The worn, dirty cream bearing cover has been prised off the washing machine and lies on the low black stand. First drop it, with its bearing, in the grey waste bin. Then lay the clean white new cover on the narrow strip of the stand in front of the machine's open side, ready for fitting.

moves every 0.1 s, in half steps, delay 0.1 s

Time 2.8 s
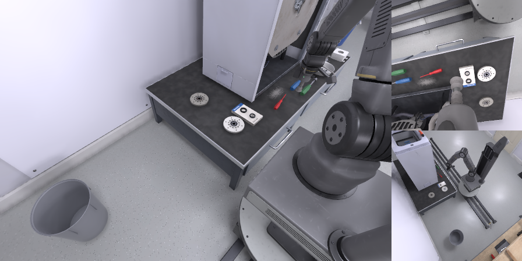C551 R608631410500600500430500429040e597511360

hold
B500496500
B500485500
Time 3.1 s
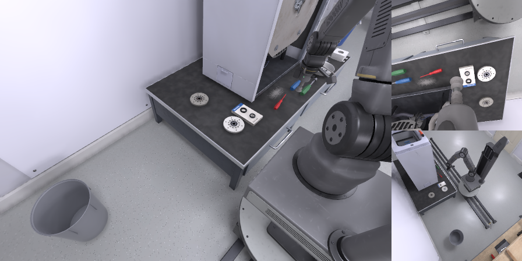C551 R608631410500600500430500429040e597511360

B499470500
B499456500
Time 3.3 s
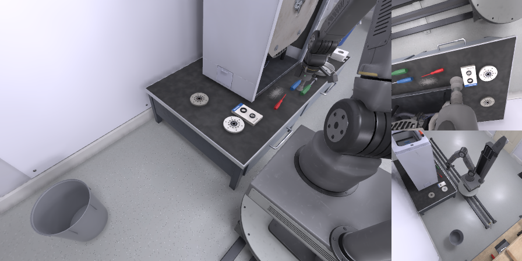C551 R610631412500600500430500429040e599511362

B500447500
B499443500
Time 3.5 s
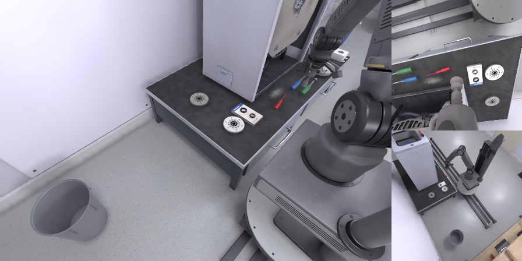C551 R620631422500600500430500429040e610511372

B499444500
B500448500
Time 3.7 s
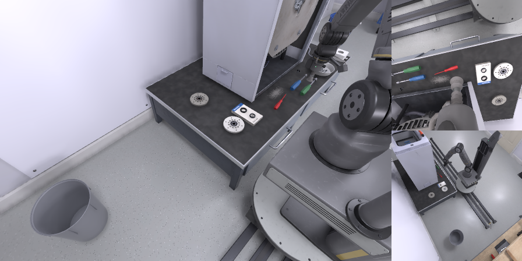C551 R628631429500600500430500429040e615511377

B499456500
B499468500
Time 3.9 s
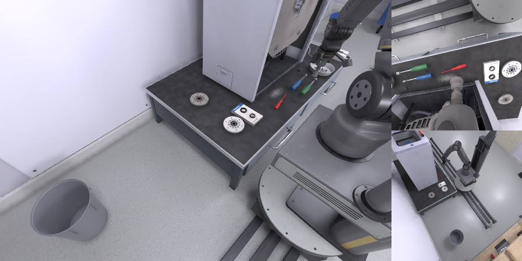C551 R635631437500600500430500429040e623511385

B500483500
hold
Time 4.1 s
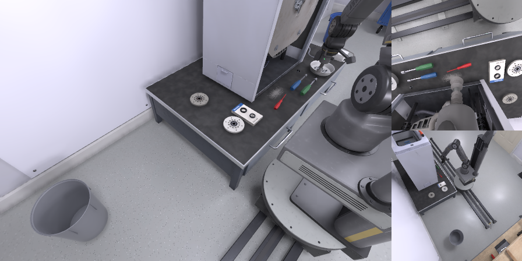C551 R640631442500600500430500429040e629511391

hold
hold
